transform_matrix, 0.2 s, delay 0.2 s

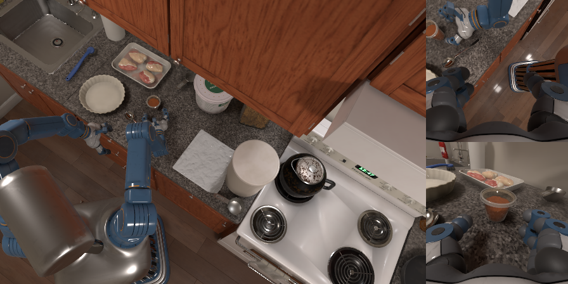R 611 -294 44, 98 -1 -19, 0 -100 6, 73, tips 0 -48 116, 15 47 117, -16 47 118. L 424 -64 228, -3 -53 -85, -100 7 0, 78, tips 0 52 116, 15 -49 118, -15 -49 118. Camera -145 -278 1534, 34 -18 -92, -20 -97 11
right matrix: 0.192 0.002 0.981 0.611 0.060 -0.998 -0.009 -0.294 0.980 0.061 -0.192 0.044; gripper: 0.073; thumb: 0.000 -0.048 0.116; index: 0.015 0.047 0.117; middle: -0.016 0.047 0.118
left matrix: -0.056 -0.998 -0.034 0.424 -0.847 0.065 -0.527 -0.064 0.528 -0.001 -0.849 0.228; gripper: 0.078; thumb: 0.000 0.052 0.116; index: 0.015 -0.049 0.118; middle: -0.015 -0.049 0.118

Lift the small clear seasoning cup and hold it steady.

right matrix: 0.196 0.003 0.981 0.650 0.072 -0.997 -0.012 -0.296 0.978 0.073 -0.195 0.028; index: 0.015 0.048 0.117; middle: -0.016 0.048 0.117
left matrix: -0.056 -0.998 -0.034 0.425 -0.847 0.065 -0.527 -0.064 0.528 -0.001 -0.849 0.227; gripper: 0.079; index: 0.015 -0.050 0.118; middle: -0.015 -0.050 0.118
